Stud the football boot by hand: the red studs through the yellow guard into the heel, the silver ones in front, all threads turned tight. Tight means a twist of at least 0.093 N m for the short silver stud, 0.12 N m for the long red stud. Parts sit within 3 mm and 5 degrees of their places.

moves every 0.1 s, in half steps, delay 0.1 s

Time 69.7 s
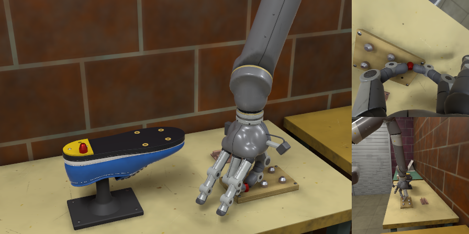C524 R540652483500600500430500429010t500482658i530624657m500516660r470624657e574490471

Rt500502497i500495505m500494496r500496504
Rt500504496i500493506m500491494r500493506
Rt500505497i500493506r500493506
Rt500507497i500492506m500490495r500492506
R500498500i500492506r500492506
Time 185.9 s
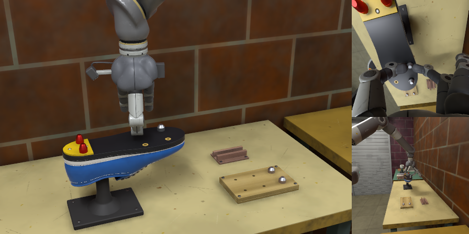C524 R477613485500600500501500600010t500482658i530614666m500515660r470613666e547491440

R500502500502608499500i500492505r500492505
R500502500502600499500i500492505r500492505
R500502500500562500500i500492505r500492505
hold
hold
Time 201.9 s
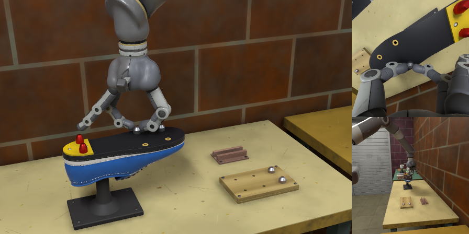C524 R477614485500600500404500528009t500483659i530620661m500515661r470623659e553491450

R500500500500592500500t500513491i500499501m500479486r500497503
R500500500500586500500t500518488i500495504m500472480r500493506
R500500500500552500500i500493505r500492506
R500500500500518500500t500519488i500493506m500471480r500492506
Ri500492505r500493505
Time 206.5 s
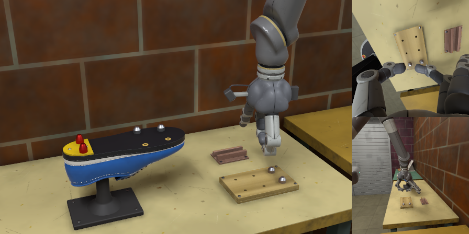C524 R554631491500600499497501600021t500477658i530621660m500521660r470624657e576473451

R552566503502508499500
R531558501
R515542500500502500500
R506526499
R503514501
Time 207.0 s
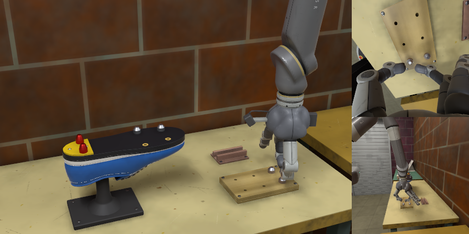C524 R564646492500600500502500600021t500477658i530621660m500521660r470624657e577482465

hold
hold
R500500500
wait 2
R500502500
R500504500
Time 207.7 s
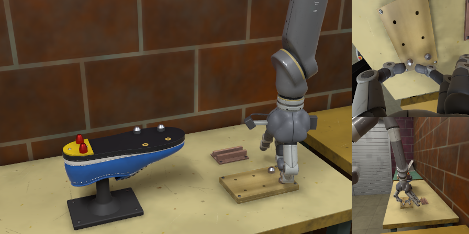C524 R564648492500600500502500600021t500477658i530621660m500521660r470624657e577484466

R499512498
R499518498
R500518500i500505496
R498512501
Ri500503497
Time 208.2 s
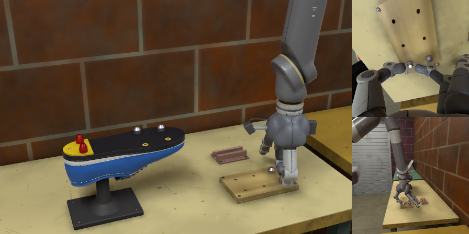C524 R564651492500600500502500600021t500477658i530622659m500521660r470624657e575487468

R500502500
hold
hold
hold
Rt500505500m500495500
hold
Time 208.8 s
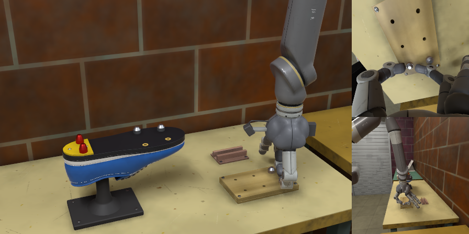C524 R564652492500600500502500600021t500477658i530625657m500521660r470624657e575487469

hold
Rt500504500m500495500
Rt500503500m500495500
Rt500503500
Rt500500499i500499501m500498499r500500501
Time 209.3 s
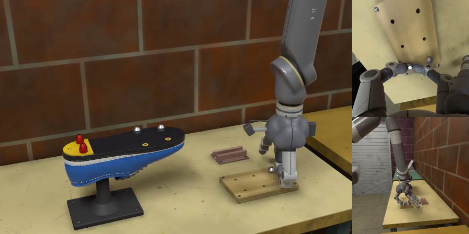C524 R564652492500600500502500600010t500482659i530625657m500515661r470624657e575487469

Rt500503497i500494505m500494496r500495504
Rt500505496i500493506m500490494r500493506
Rt500506496i500493506r500492506
Rt500507496i500492506m500489494r500492506
Ri500492506r500492506
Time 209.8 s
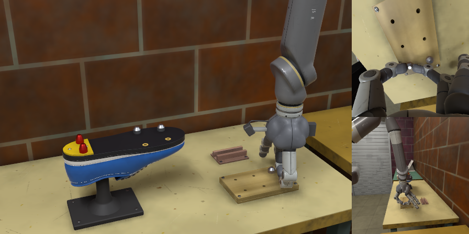C524 R564652492500600500502500600010t500482658i530619662m500514660r470618662e575487469

R500498500i500492506r500492505
R500494500i500492505r500492505
R499482498i500492505r500492505
R499464498500498500500i500492505r500492505
R479448496500496500500i500492504r500492505
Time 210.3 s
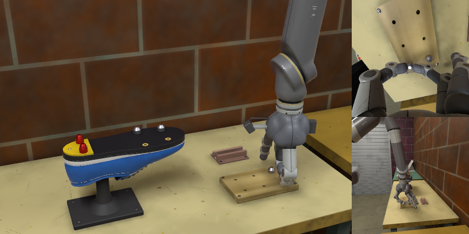C524 R564649492500600500502500600010t500482658i530606671m500514660r470605671e576486468

R447440489500496500500i500494503r500491504
R422438482500496500500
R411438478499496498500i500496502r500495502
R411440478499496498500
R410442481500494500500
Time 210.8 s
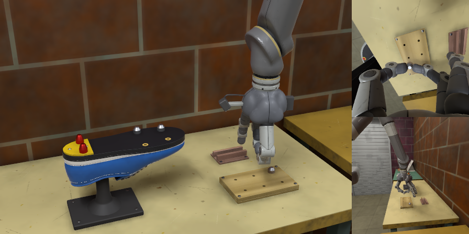C524 R549634489500600500498500600010t500482658i530599675m500514660r470595676e572476452

R410444479500494500500
R410446479500496500500
R408446480500496500500
R408446480500496500500
R408450480500494500500
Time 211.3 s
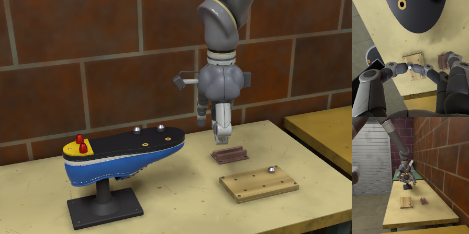C524 R521617483500600500493500600010t500482658i530596676m500514660r470594676e567472438

R407452478
R412462480498496501500
R427474482498494501500
R447490489
R466504493501498502500
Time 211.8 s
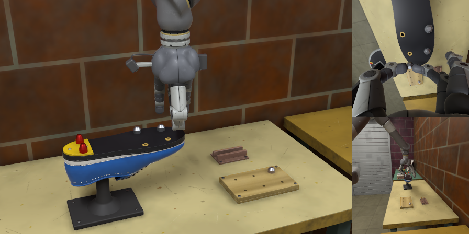C524 R498606478500600500489500599010t500482658i530596676m500514660r470594676e561475433

R483510497501498502500
R495508498
hold
hold
hold
R501502502
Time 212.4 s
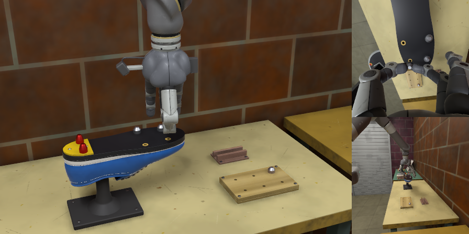C524 R495608477500600500488500599010t500482658i530596676m500514660r470594676e558477433

R501504502
R502506499
R502508499
R500510500
R500510500
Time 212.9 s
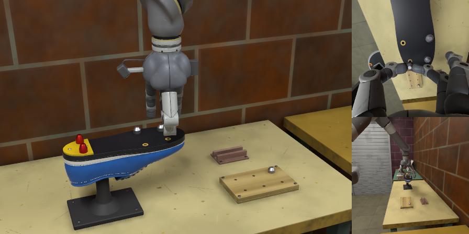C524 R495609477500600500488500599010t500482658i530596676m500514660r470594676e558477433

R500510500
R502510499
R500510500
R500510500
R500508500
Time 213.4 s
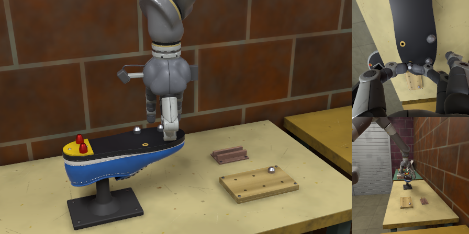C524 R495612477500600500488500599010t500482658i530596676m500514660r470594676e557479434

R500506500
hold
hold
R502502499500508500500
R502502499500524500500
R502502499500558500500t500507496i500499500m500488493
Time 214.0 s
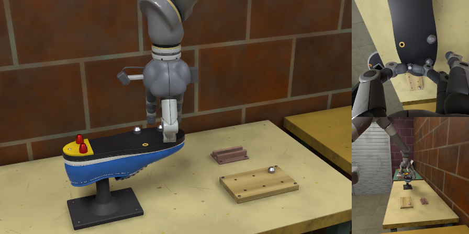C524 R495613477500600500490500599010t500482658i530596676m500515660r470594676e556479434

R502502499499592498500
R502502499499608498500
R502502499500610500500
R502502499500608500500e484508468
R501502497500608500500
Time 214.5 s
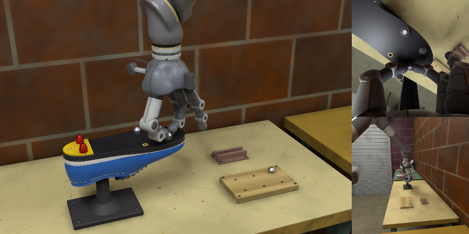C524 R495613477500600500558500582010t500482658i530595676m500515660r470594676e552481426

R501502497500610500500
R501502497500610500500
R499500498499608498500
R499500498499600498500
R499500498502560499500
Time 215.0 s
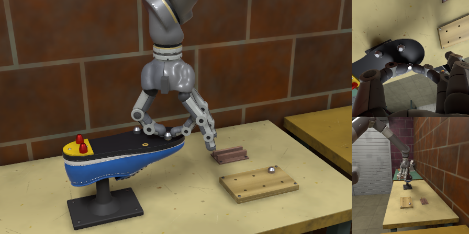C524 R495613477499600500600501491010t500482658i530595676m500514660r470594676e546485416

R499500498502520499500
hold
hold
R499500498500490500500t500505497m500491495
R499500498500476500500t500502499m500497498
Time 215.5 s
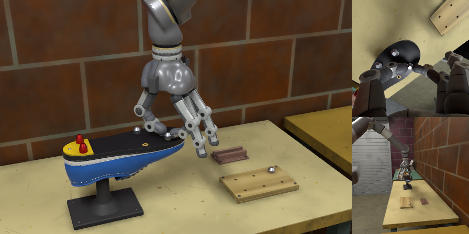C524 R495613477500600500589500454010t500482658i530595676m500514660r470594676e544487413

R500500500500442500500t500499500m500501500
R500500500500408500500t500498500m500502500
R500500500500392500500
R501498502500390500500
R499500503500392500500i500505497m500501500r500506497
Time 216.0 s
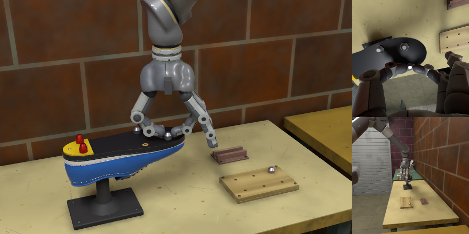C524 R495613477500600500599500516012t500481658i530595676m500516660r470594676e548483419

R499498503498394501500i500516491m500501500r500518491
R501498502498392501500i500520488r500520489
R500498500500392500500i500519488r500519488
R500500500500394500500i500512492r500513490
R500500500500400500500i500509494r500510492
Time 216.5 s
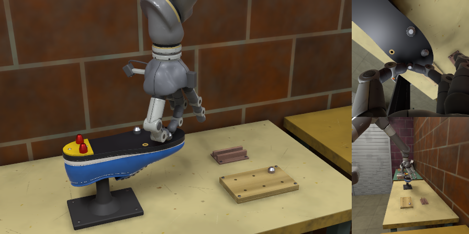C524 R495613477500600500535500594014t500480658i530614665m500517660r470614666e554480430

R501500502500438500500i500507495
R500500500500480500500t500501500r500503497
Ri500502498r500501499
Rr500501499
Rt500504500m500496500
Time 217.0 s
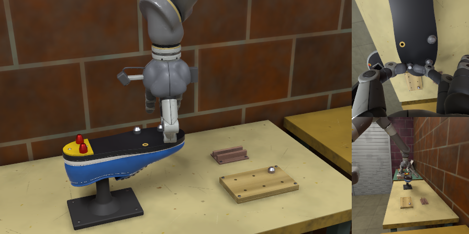C524 R495613477500600500487500599014t500480658i530623658m500517660r470623658e556479434

R502498499500510500500t500505500m500495500
R502498499500524500500t500499500m500495500
R503500501500558500500t500500499m500499499
R503502501500592500500t500503497i500501499m500494496r500497502
R499500498500606500500t500507496i500497502m500491494r500493506
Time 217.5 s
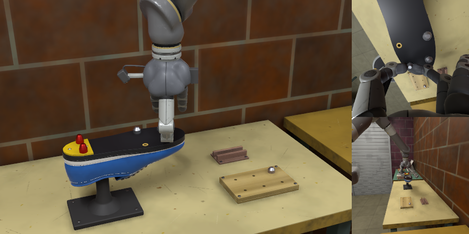C524 R495613477500600500502500600010t500482659i530622660m500515661r470625657e555479432

R499500498500608500500t500508496i500494505m500489494r500493506
R500500500500608500500i500492506r500492506
R500500500500608500500t500508496i500494504m500488494r500492506
R500500500500606500500i500496503r500492506
R500500500500608500500i500499501r500492505
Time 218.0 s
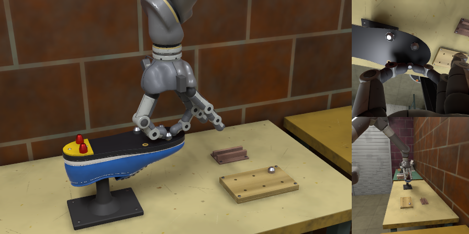C524 R495613477500600500591500542010t500482658i530610669m500515660r470614665e550482422

R500500500500608500500m500488493r500492505
R500500500500600500500r500492505
R500500500500562500500r500492505
hold
hold
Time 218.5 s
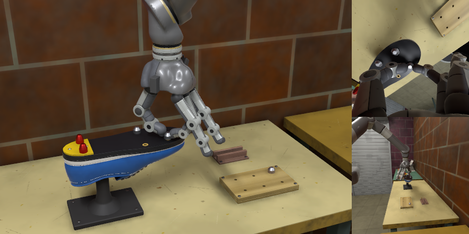C524 R495613476499600500589500455010t500482658i530608670m500515661r470603673e544486413

hold
R501500502500490500500t500504498m500494497
R501500502500476500500t500499500m500499500r500501499
R501500502500442500500t500498500m500502500
R501500502500410500500t500497500m500503500
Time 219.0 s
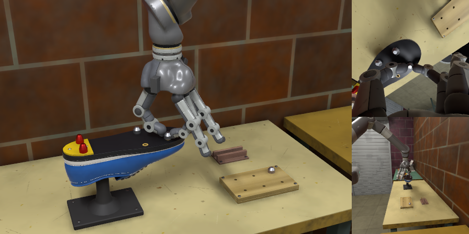C524 R495613476500600500593500462010t500482658i530609670m500515661r470599675e545486414

R501500502500394500500t500498500r500501500
R500498500500392500500t500499500i500507495r500510494
R500500500500392500500t500501500i500511492r500516490
R500500500500392500500i500511491r500518487
R500500500500392500500i500509492r500514490
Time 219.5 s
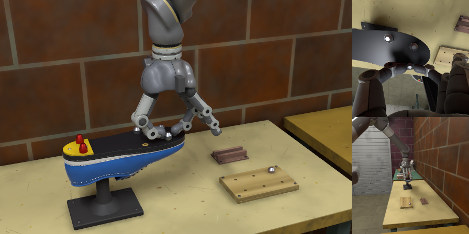C524 R495613477500600500583500555015t500480658i530614666m500518661r470608670e550482424

R500498500500392500500i500508493r500509492
R500498500500394500500r500505495
R500500500500402500500m500500499r500503497
R500500500500438500500
R500500500i500505496
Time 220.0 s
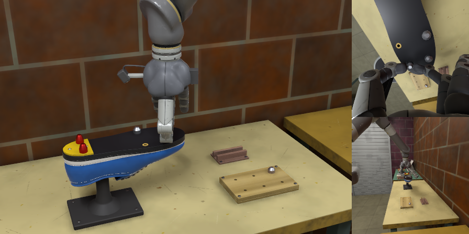C524 R495613477500600501497499600014t500480658i530621660m500518660r470623658e556479433

hold
Ri500502498
Rt500504499m500496500
R500500500500508500500t500505499m500495500
R500500500500524500500
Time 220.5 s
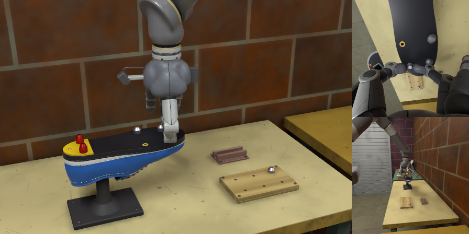C524 R495613477500600500488500599013t500481658i530624657m500517660r470624657e556479434

R501500502500558500500t500500499m500499500
R501500502498592501500t500502498i500498502m500495497r500498502
R500500500500606500500t500505497i500493506m500491495r500494505
R500500500500608500500t500507496m500489494r500493506
R500500500500608500500i500492506r500492506
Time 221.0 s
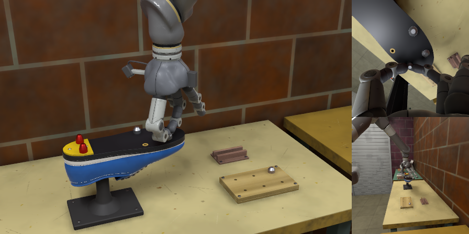C524 R495613477500600500549500587010t500482658i530622659m500515660r470622659e553480428

R500500500500608500500t500508496i500492506m500488494r500492506
R500500500500606500500i500492506r500492506
R500500500500606500500i500492505r500492505
R500500500499608498500i500492505r500492505
R500500500499600498500i500492505r500492505
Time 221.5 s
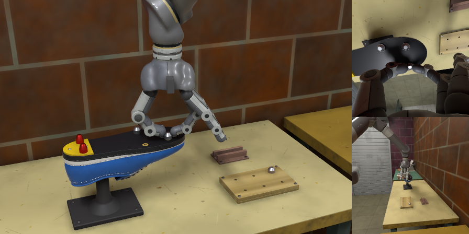C524 R495613477499600500600501501009t500482658i530610668m500515660r470611668e547484418

R500500500502562499500i500492505r500492505
Rm500488493r500492504
R500500500500502500500r500492504
hold
R500500500500496500500t500506497m500491495
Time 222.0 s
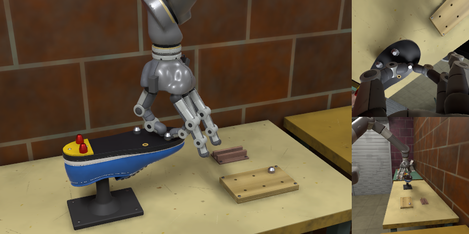C524 R495613477500600500589500454009t500482658i530600675m500515661r470598674e544487412

R500500500500490500500t500502499i500501500m500497498r500501499
R501500502500478500500t500499500m500501500r500503498
R501502502500442500500t500498500m500502500
R503500501500408500500t500497500i500499500m500503500
R502500499500394500500
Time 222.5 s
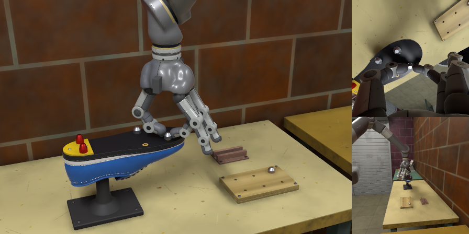C524 R495613477500600500597500476011t500482658i530601674m500516661r470598674e545485415

R500498500500392500500t500499500i500508495r500510495
R498500501500392500500i500513492r500514492
R498500501500392500500i500514491r500516490
R501500502500392500500i500511492m500499500r500514490
R500498500498394501500i500510492r500511492
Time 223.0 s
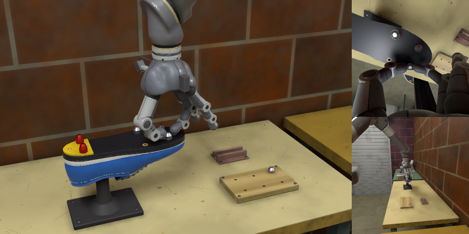C524 R495613477500600501570500572015t500480658i530611668m500518661r470611667e551481425

R500498500499394498500i500509492r500508494
R500500500500400500500i500508493r500505496
R500500500500438500500
Rr500502498
hold
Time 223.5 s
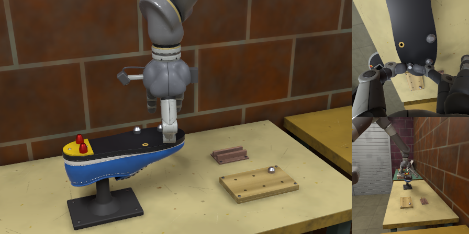C524 R495613477500600500488500599014t500480658i530624658m500517660r470623658e556479434

hold
R500500500498510501500t500505500m500494500
R500500500498524501500
R500500500500558500500t500505500
R502502499500590500500t500501499m500497498
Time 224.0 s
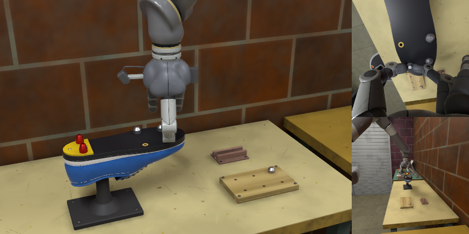C524 R495613477500600500496500600010t500482659i530624657m500515661r470625657e556479433

R502502499500606500500t500504497i500496504m500493495r500495504
R502502499500610500500t500506495i500493506m500488492r500493506
R502502499500608500500t500507495i500493506m500487492r500493506
R502502499499608498500i500492506r500492506
R499502498499608498500t500508496i500492506m500487493r500492506e481514467
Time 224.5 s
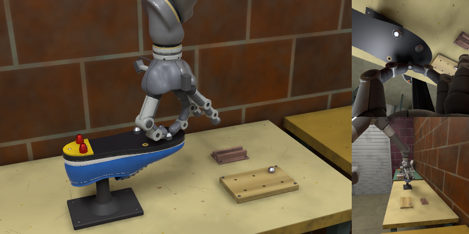C524 R495613477499600500580501560009t500482658i530619662m500515661r470619662e551481424

R499502498502608499500i500492506r500492505
R499502498500606500500i500492505r500492505
R499502498500600500500i500492505r500492505
R499502498500562500500i500492505r500492505
Ri500492505r500492505
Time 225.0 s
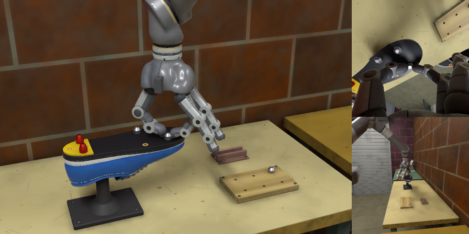C524 R495613477500600500593500462009t500482658i530607670m500515661r470607669e545486414

Ri500494503r500491504
Rr500492504
Rt500506497i500499500m500490495r500497502
R500502500500490500500t500502499i500502499m500496498r500503499
R500502500500476500500t500499500m500501500r500505498
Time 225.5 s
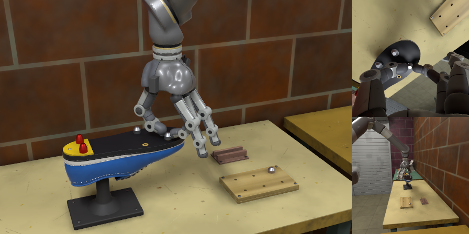C524 R495613477500600500589500454009t500482658i530599675m500515661r470596676e545486413

R500502500499440498500t500498500m500502500
R500500500499406498500t500497500m500503500
R501498502500392500500
R501498502501392502500t500499500i500502499m500502500r500502499
R501500502500392500500i500512492r500512492
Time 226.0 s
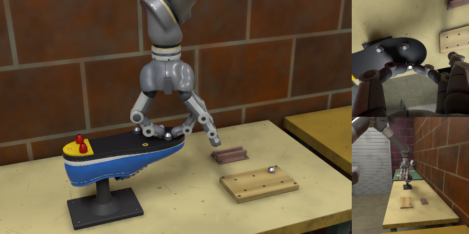C524 R495613477500600500599500517014t500480658i530601674m500517661r470601674e548483420

R498500501500392500500t500501500i500516489r500515490
R498500501500392500500i500516489r500516489
R500498500500392500500i500512491r500513491
R500498500498392501500i500508493m500499499r500509493
R500500500498400501500i500505496
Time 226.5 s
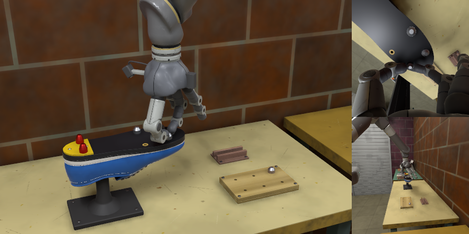C524 R495613477500600501535499594015t500480658i530619662m500518661r470619662e554480430

R501500502500440500500i500503497r500503497
R500500500500480500500i500502499
hold
hold
R503500501500510500500t500504499m500496500
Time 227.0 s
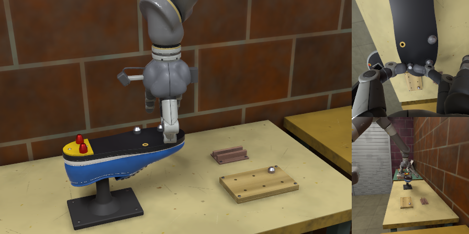C524 R495613477500600500487500599014t500480658i530625657m500517660r470624657e557479435

R502500499500526500500t500505499m500495500
R500500500500558500500t500505500m500495500
R500500500500592500500t500500499m500499499
R500500500500606500500t500502498i500499501m500495497r500497502
R500502500500608500500t500505496i500495504m500491494r500493506
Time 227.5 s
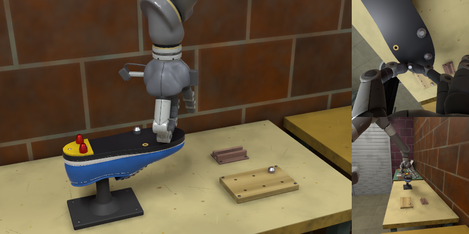C524 R495613477500600500520500598010t500482659i530624658m500515661r470625657e555480431

R500500500500608500500t500507496i500491507m500488493r500492506
R500500500500608500500i500492507r500492506
R500500500500608500500i500492506r500492506
R500500500500608500500i500492506r500492505
R500500500499606498500i500492505r500492505
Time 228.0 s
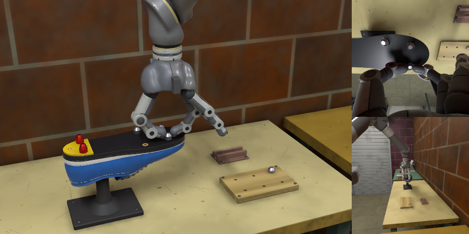C524 R495614477499600500598500522010t500482658i530615665m500515660r470614665e549483421

R500500500499598498500i500492505r500492505
R500500500500562500500i500493504r500493504
Ri500493504r500493504
Ri500494503r500493504
hold
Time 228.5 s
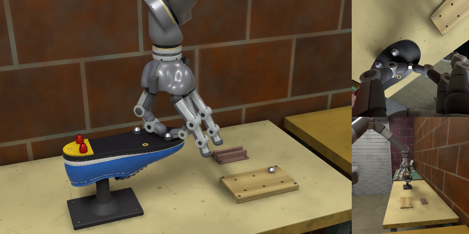C524 R495614477500600500589500454010t500482658i530603672m500515660r470603672e544487413

Rt500506497m500491495
R500500500500492500500t500502499i500501500m500497498r500501499
R500500500500476500500t500499500i500503499m500501500r500503498
R501500502500442500500t500498500i500502499m500502500
R501500502500408500500
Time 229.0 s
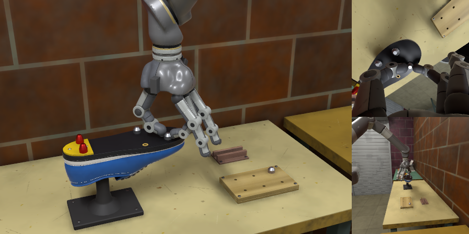C524 R495614477500600500593500462010t500482658i530601674m500515660r470599673e545486414

R501500502500394500500i500505497m500502500r500507497
R500498500500392500500i500514491r500515492
R500500500500392500500i500515490r500517489
R500500500500392500500i500514490r500514490
R501500502500392500500i500511491r500505495
